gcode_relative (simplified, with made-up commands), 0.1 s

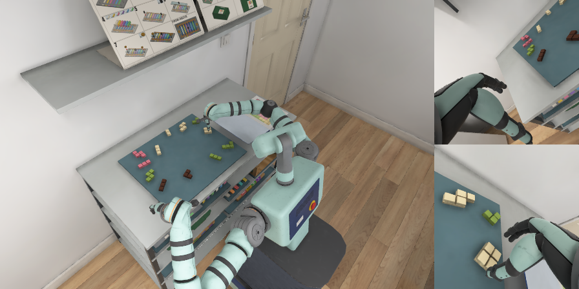R 671 -150 65, -1 0 -100, 82 -58 0, 61, tips 13 3 105, 18 76 106, 3 76 105. L 338 420 196, 0 0 -100, -100 -10 0, 81, tips 13 10 103, 18 -89 104, 3 -90 105. Base. Camera -109 661 1134, 44 -51 -74, -73 -68 3

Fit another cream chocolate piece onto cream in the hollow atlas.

T1 G91 G1 X0.0 Y0.0 Z0.0 A0.0 B0.0 C0.0 S61.7
